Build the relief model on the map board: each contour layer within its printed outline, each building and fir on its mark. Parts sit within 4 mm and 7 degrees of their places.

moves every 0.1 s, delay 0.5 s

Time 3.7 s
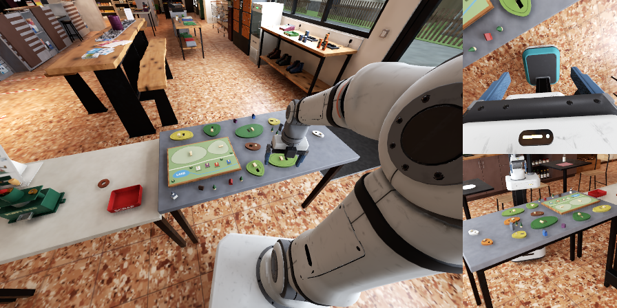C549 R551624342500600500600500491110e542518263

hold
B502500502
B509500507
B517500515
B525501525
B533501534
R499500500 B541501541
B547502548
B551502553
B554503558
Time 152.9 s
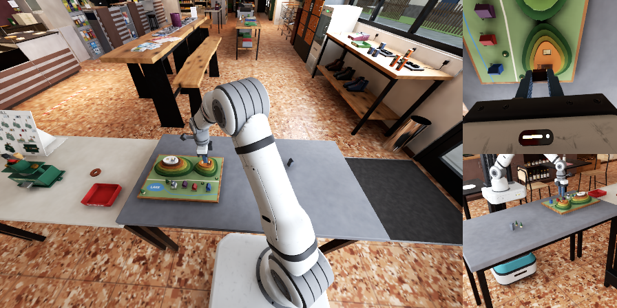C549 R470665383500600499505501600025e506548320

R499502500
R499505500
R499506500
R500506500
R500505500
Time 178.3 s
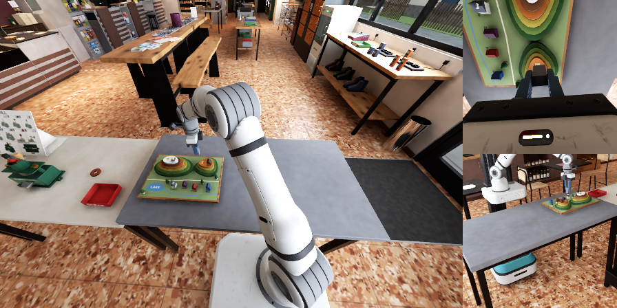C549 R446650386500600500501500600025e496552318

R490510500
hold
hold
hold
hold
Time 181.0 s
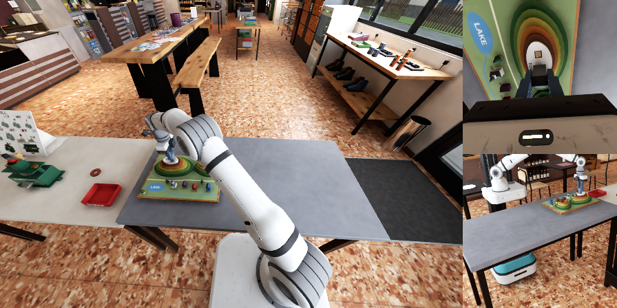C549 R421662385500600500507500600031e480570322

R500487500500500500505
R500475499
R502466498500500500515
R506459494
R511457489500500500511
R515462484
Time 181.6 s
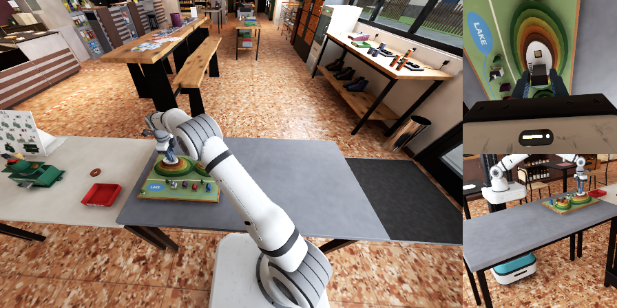C549 R421660385500600500507500600035e481569321

R518469482
R515480484
R511488489
R505496494
R502499498
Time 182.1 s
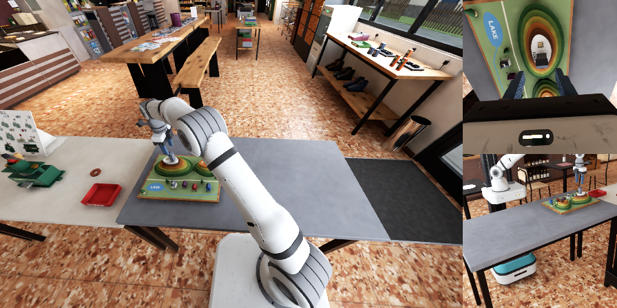C549 R425640381499600501507499600060e486557316

hold
hold
hold
hold
hold
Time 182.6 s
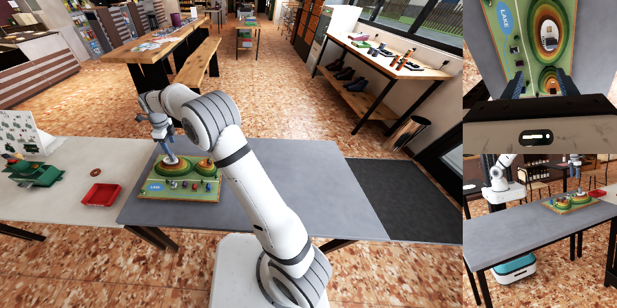C549 R429635376500600500507500600060e491550311

hold
hold
hold
hold
hold
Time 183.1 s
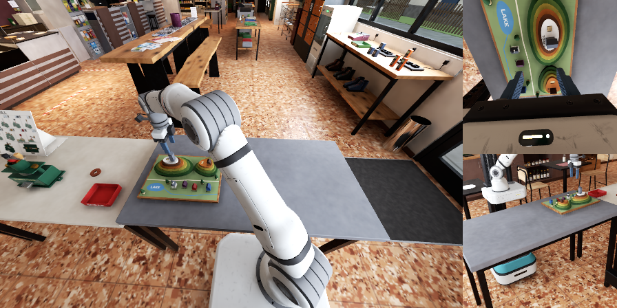C549 R429635376500600500507500600060e491550311

hold
hold
hold
hold
hold
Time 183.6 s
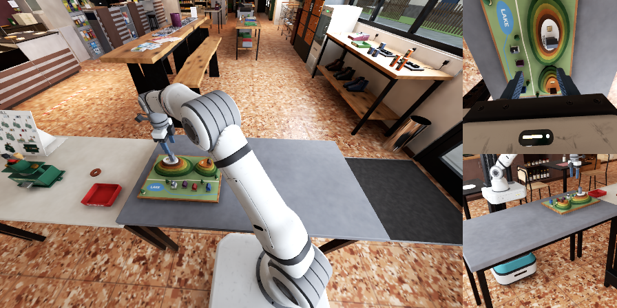C549 R429635376500600500507500600060e491550311

done
